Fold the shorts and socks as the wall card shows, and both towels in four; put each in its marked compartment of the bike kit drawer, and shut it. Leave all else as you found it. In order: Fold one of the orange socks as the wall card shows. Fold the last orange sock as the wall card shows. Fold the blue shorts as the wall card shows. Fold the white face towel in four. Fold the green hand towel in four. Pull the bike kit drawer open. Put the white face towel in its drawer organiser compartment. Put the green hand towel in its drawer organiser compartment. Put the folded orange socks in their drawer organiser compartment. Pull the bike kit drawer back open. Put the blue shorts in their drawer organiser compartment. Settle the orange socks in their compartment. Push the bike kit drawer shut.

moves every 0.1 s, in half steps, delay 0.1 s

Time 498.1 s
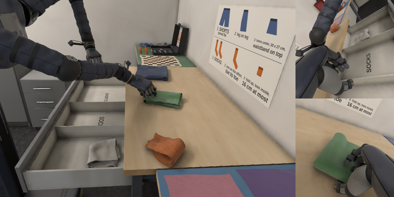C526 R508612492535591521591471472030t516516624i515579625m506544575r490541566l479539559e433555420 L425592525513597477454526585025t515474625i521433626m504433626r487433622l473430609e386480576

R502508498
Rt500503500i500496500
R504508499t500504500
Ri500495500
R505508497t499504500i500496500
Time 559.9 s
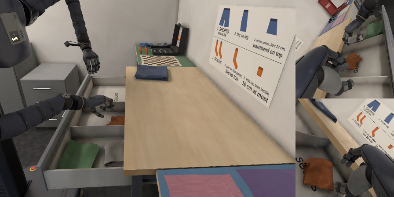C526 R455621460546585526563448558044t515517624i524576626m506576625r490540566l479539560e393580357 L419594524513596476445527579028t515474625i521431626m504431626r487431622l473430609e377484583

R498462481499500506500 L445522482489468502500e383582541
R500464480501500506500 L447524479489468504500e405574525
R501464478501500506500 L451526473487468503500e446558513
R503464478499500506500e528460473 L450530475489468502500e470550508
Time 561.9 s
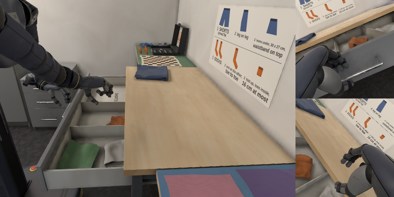C526 R458590435529593524572462558044t515517624i524576626m506576625r490540566l479539560e426505346 L386632498546584471411546491028t515474625i521431626m504431626r487431622l473429609e315559572

hold
L500500500
hold
L505510495
L512524490
L517530489
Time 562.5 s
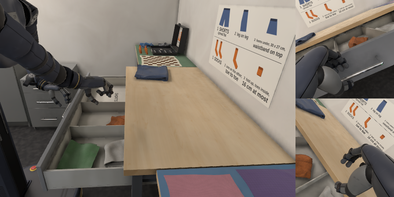C526 R458590435529593523572463558044t515517624i524576626m506576625r490540566l479539560e426505346 L386633497546584471411545491028t515474625i521431626m504431626r487431622l473429609e315560571

L517532489
L517532489
L517530489
L512520492
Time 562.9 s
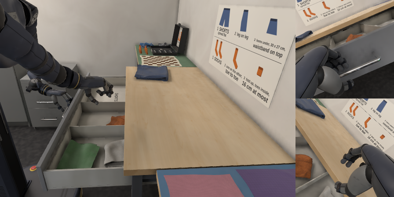C526 R458590435529593523572463558044t515517624i524576626m506576625r490540566l479539560e426505346 L390640495546584471411545491028t515474625i521431626m504431626r487431622l473429609e316566566

hold
hold
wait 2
Lt500494500i500506500m500506500r500505500l500505500
hold
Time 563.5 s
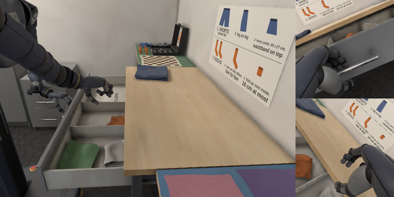C526 R458590435529593523572463558044t515517624i524576626m506576625r490540566l479539560e426505346 L391642494546584471411545491028t515474625i521431626m504432626r487431622l473430609e317568565

Lt500494500i500506500m500506500r500505500l500505500
Lt500495500i500506500m500506500r500506500l500505500
Lt500495500i500506500m500506500r500505500l500505500
Lt500495500i500507500m500506500r500506500l500505500
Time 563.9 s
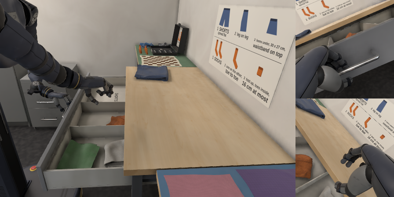C526 R458590435529593523572463558044t515517624i524576626m506576625r490540566l479539560e426505346 L391642494546584471411545491012t515467625i521440626m504440626r487439622l473437610e317568565

Lt500495500i500507500m500506500r500506500l500506500
Lt500495499i500501499m500506499r500506500l500506500
Lt500495500i500501499r500506500l500506500
Lt499495500
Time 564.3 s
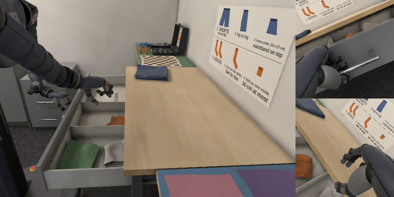C526 R459590435529593523572463558044t515517624i524576626m506576625r490540566l479539560e426505346 L391642494546584471411545491001t516461624i521443626m504448625r487446622l473444610e317568565

Lt500496498i500508498r500506500l500506500
L498500500t501488494i499513496m500503498l500502499
Lt503479489i499517494m500506497l501503499
Lt503476488i499517493m501506497l501503499
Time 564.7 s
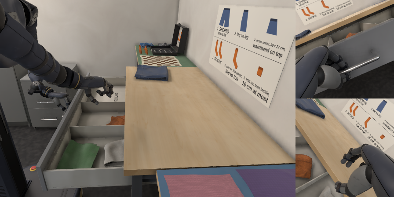C526 R459590435529593523572463558044t515517624i524576626m506576625r490540566l479539560e426505346 L392642494546584471411545491000t515456623i521445626m504450624r487452622l472447609e317568565

R498498500 Ll500502500
Li497517493
L492498498m500504498l500502499
L488496498l501503499
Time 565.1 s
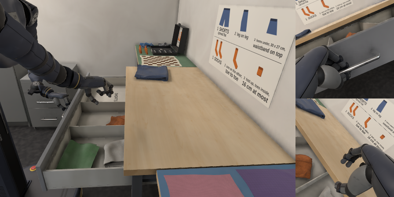C526 R458590435529593523572463558044t515517624i524576626m506576625r490540566l479539560e426505346 L391643494546584471411545491000t516455622i520446626m505452623r487453622l472448610e317568565

L480496498i501518492
L474498499
L468498497e495492505
L468496497
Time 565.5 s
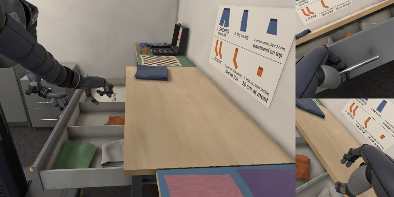C526 R459590435529593523572463558044t515517624i524576626m506576625r490540566l479539560e425505346 L387643493546584471411545492000t515455622i518446625m504452623r487453622l472448610e316567565

L468496497
L470498498
L468498497
L468496497t502479490l501502499
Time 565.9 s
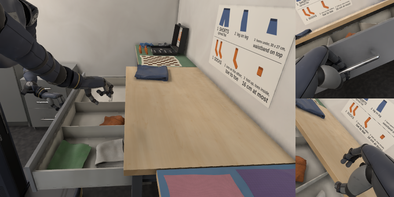C526 R459590435529593523572463558044t515517624i524576626m506576625r490540566l479539560e425505346 L382643493546584471411545492000t515455622i518446625m504452623r487453622l472448610e315566565

L470496498
L472498498
L476498499
L480498500
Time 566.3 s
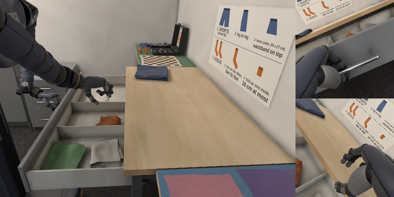C526 R459590435529593523572463558044t515517624i524576626m506576625r490540566l479539560e425505346 L376643492546584470411545492000t515455622i518446625m504452623r487453622l472448609e312565565

Li501518492l500502500
L494496501
hold
L495494495498500500500t500478489i492513495m500504498l501502499
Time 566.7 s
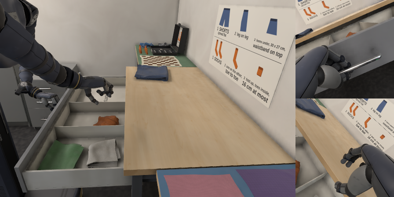C526 R459590435529593523572463558044t515517624i524576626m506576625r490540566l479539560e425505346 L375643493546584471411545491000t516455623i528449625m504452623r487453622l472450609e312565565

hold
Lt501479490
Lt502490496i500507497m500502499l501501500
Lt502500500i505502499m501500500l501500500
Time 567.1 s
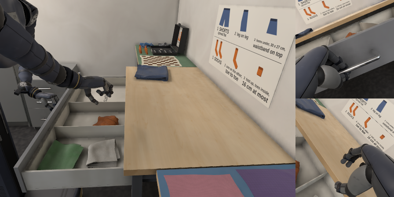C526 R458590434529593523572463558044t515517624i524576626m506576625r490540566l479539560e425505346 L375643492546584470411545491000t514455622i520447626m504452623r487453622l471450609e312565565

Lt502502500i506500499m500498500r500498500l500498500
Lt501503500i504498500m500497500r500496500l499496500
Lt500503500i502496500m500495500r500495500l500495500
Lt500509500i500489501m500488501r500491500l500490500
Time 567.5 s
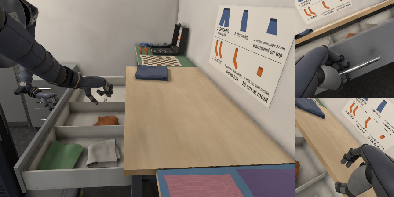C526 R458590435529593523572463558044t515517624i524576626m506576625r490540566l479539560e425505346 L375642492546584470411545491000t515459623i527446625m504450623r487450622l471448609e312565565

Lt500516501i498486500m500489501r500488500l500487500
Lt500513501i497490500m500488502l502491500
Lt500506501i496496500m500491502r500492500l501491500
Lm500491501r500494500
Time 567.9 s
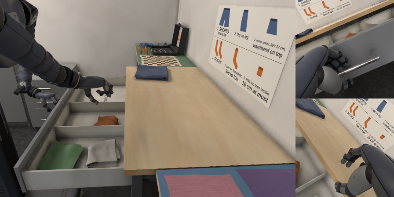C526 R458590435529593523572463558044t515517624i524576626m506576625r490540566l479539560e425505346 L374643492546584470411545491022t515473624i525433626m504439624r487438622l472435609e312565565

Li497501500m500491501
Lr500497500
Lm500493501
hold
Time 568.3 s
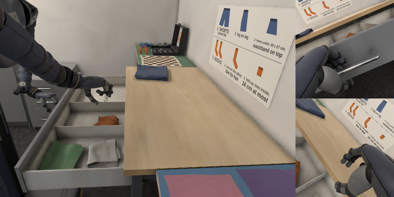C526 R458590435529593523572462558044t515517624i524576626m506576625r490540566l479539560e425505346 L374643492546584470411545491025t515473624i521433626m504433625r487433622l472431609e312565565

Lm499496500
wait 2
L503498503
L497488505m500498501
L488476508
L475466511m500501501
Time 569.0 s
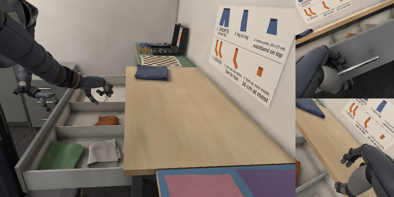C526 R458590435529593523572463558044t515517624i524576626m506576625r490540566l479539560e425505346 L373641493546584470411545491026t515473624i521433626m504430626r487432622l472431609e311563566

L470456514m500503500
L476452517m500503499
L485452521500502500500
L494454527499508504500
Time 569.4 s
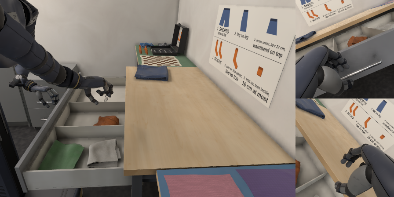C526 R458590435529593523572462558044t515517624i524576626m506576625r490540566l479539560e426505346 L368632496546584470411545491025t515473624i521433626m504432626r487432622l472431609e311556571

L501452535501514506500
L504452540500516508500
L505452542500516508500
L505454544501516506500
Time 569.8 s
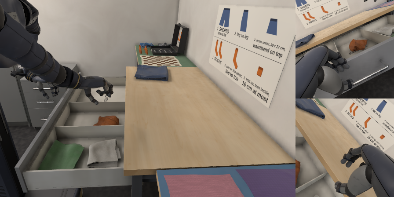C526 R458590435529593523572462558044t515517624i524576626m506576625r490540566l479539560e426505346 L368622503539586467409541499025t515473624i521433626m504433625r487432622l472431609e318543582

L507456542499516506500
L510460541498516508500
L511466537501514506500
L513470533503508503500
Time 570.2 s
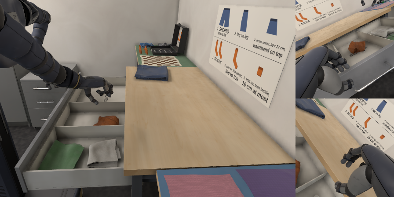C526 R458590435529593523572462558044t515517624i524576626m506576625r490540566l479539560e425505346 L369612512530588462407536510025t515473624i521433626m504433625r487432622l472431609e334525591

L518472530504504501500
L525474528
L533476526504500499500
L544476526504500499500
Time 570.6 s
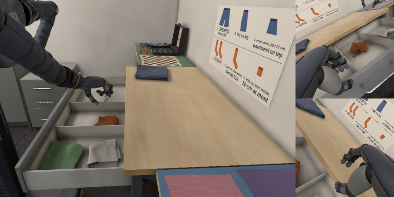C526 R458590435529593523572462558044t515517624i524576626m506576625r490540566l479539560e426505346 L373606519526589463407534515025t515473624i521433626m504433625r487432622l472431609e347513593

L549478527504502499500
L556480524504502499500
L559482523504500499500
L559486521504500499500
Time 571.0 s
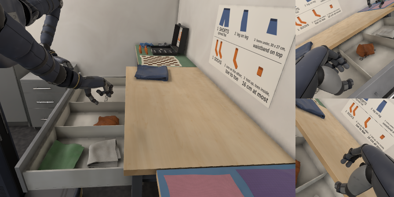C526 R458590435529593523572463558044t515517624i524576626m506576625r490540566l479539560e426505346 L384601524527590465408534517025t515473624i521433626m504433625r487432622l472431609e355503592

L555488518
L544492513502500498500
L531496509502500498500
L516498503
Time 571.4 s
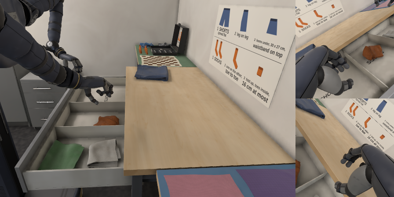C526 R458590435529593523572463558044t515517624i524576626m506576625r490540566l479539560e426505346 L395599528527591467408534518025t515473624i521433626m504433625r487432622l472431609e358497591

L504498501
hold
L500500500
hold
Rt500497501i499504501m500496498
Rt500488502i497514502m499481488
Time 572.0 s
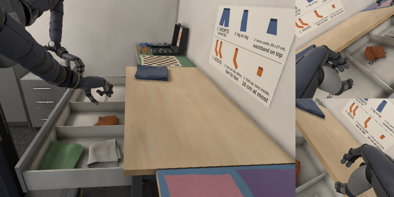C526 R458590435529593523572463558044t515517624i524576626m506576625r490540566l479539560e425505346 L398599529527591468408534518025t515473624i521433626m504433625r487432622l472431609e358497591

Rt500479501i495522500m499473472
Rt501478499i493520498m500474458
Rt500482497i494515496m501487464
Ri498508497m501496480
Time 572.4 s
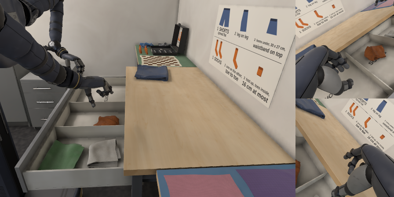C526 R458590435529593523572463558063t515495625i517600626m505545588r490540566l479539560e425505346 L397599529527591468408534519025t515473624i521433626m504433625r487432622l472431609e358497591

Ri499504499m501499492
hold
hold
Lt500501500i500498500m500501500
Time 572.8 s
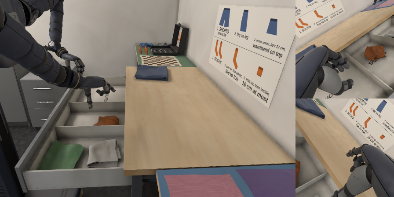C526 R458590435529593523572463558072t515488623i516606624m506543575r490540566l479539560e425505346 L397599529527591468408534518025t515473624i521433626m504433625r487432622l472431609e358497591

Lt499509502i499490502m501508495r500504498l500501500
Lt499522502i497476502m501518480r501518487l503512496
Lt500531500i495469499m502520464r502527467l506526482
Lt501530497i495472496m502513461r503521456l507529463
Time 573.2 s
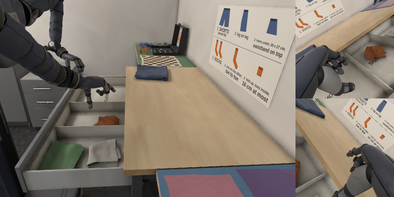C526 R458590435529593523572463558072t515488623i515606624m506543574r490540566l479539560e425505346 L397599529527591468408534518040t514487627i519416628m504447612r488445614l474438607e358497591

Lm501504474r502510463l505516461
Lm500502489l501504471
Lm500501493r500500494l500500489
Lr500500498
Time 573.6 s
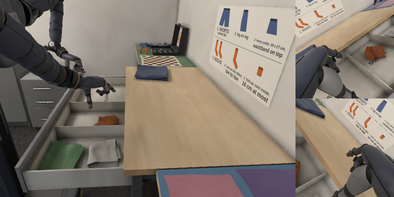C526 R458590435529593523572463558072t515488623i515606624m506543574r490540566l479539560e425505346 L397599529527591468408534518071t515511623i515395624m506456578r490461570l479461563e358497591

Lr500499496l500500497
R500500502 Lt500501500
R496496511503498503500
R491492525509494504500
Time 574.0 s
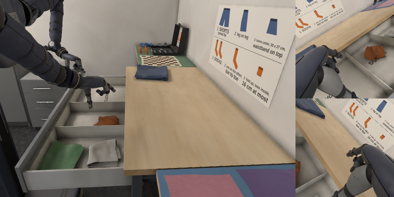C526 R458590435529593524572462558072t515488623i515606624m506543574r490540566l479539560e426505346 L397599529527591468408534519072t515512623i515394624m506456574r490460567l479461560e358497591

R482488537515488505500e505504505
R475482550521484508500e507506508
R467478560524480513500e509506508
R458474565527476516500e508512510
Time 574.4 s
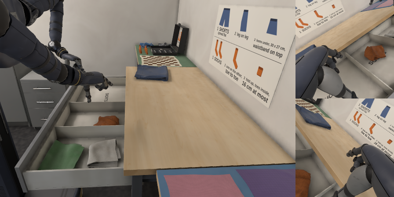C526 R452586447519590540568459560072t515488623i515606624m506543574r490540566l479539560e427506348 L397599529527591468408534518072t515513623i515394624m506456574r490460566l479461560e358497591

R447470568527472518500e508518510
R436470568526466524500e509518508
R427470564523462527500e510518510
R420474557517462528500e510526510
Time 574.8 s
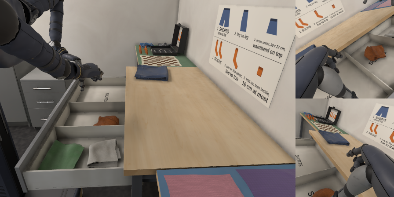C526 R440580461496582556561457567072t515488623i515606624m506543574r490540566l479539560e429508349 L397599529527591468408534518072t515512623i515394624m506456574r490460566l479461560e358497591

R415478545510460531500e510524510
R415484535502460531500e510528510
R422494522492462527500e512532513
R432502512484466525500e509532514 Le498500500
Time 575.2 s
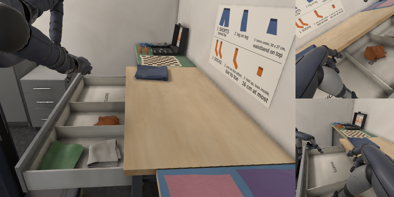C526 R421576470462575554548466581072t515488623i515606624m506543574r490540566l479539560e432513353 L397599529527591468408534519072t515512623i515394624m506456574r490460566l479461560e358497591

R446512505475474521500e509534516 Le500498500
R464520498468484516500e508536518
R483524494465492509500e507532514
R503528495463502502500e507534516
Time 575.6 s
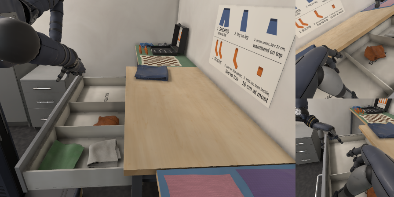C526 R410579470444577531536490593072t515488623i515606624m506543574r490540566l479539560e434519356 L397599529527591468408534519072t515512623i515394624m506456574r490460566l479461560e358497591

R523528497462516496500e506530518
R541524499463526492500e506528518
R557518500468536489500e505528517
R571510503472546486500e504530519
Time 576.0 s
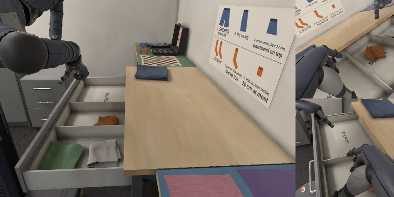C526 R416585468449585515549514586072t515488623i515606624m506543574r490540566l479539560e435526360 L397599529527591468408534519072t515512623i515394624m506456574r490460566l479461560e358497591

R577502502479552483500e503530517
R580496501485556483500e501530515
R580490499491558484500e499530512
R577486496497556485500e499524512
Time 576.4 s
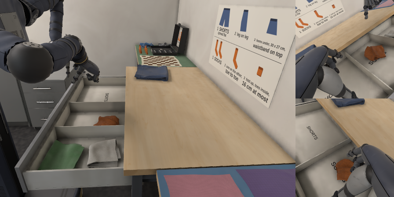C526 R434585469466592520580517558072t515488623i515606624m506543574r490540566l479539560e436533363 L397599529527591468408534518072t515512623i515394624m506456574r490460566l479461560e358497591

R571482493501554484500e499522514
R563480491503552484500e499522512
R553480489507546487500e498520512
R545480489508540490500e496520507
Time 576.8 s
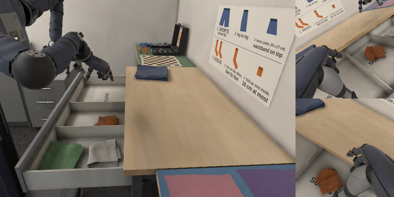C526 R450581467487594531598507521072t515488623i515606624m506543574r490540566l479539560e436538366 L398599529527591468408534518072t515512623i515394624m506456574r490460566l479461560e358497591

R535484489506534491500e498516508
R526488491506524493500e499510506
R518492494503516497500e499508504
R509494496502508498500e500504502
